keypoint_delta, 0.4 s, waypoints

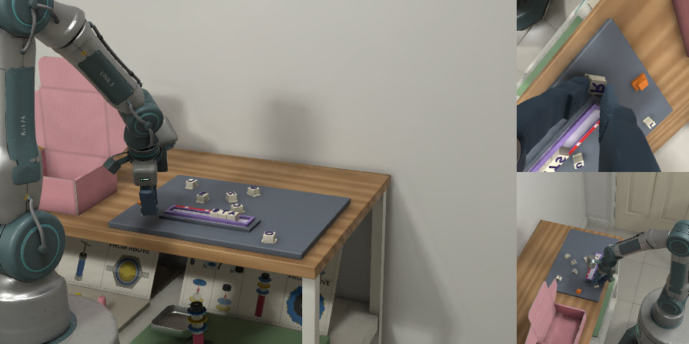R -248 682 1703, -3 92 39, -8 -39 92, 20. Base. Camera 739, -1 34 94, 100 2 0

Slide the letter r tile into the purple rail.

R548477492508500500517505493 B500500500
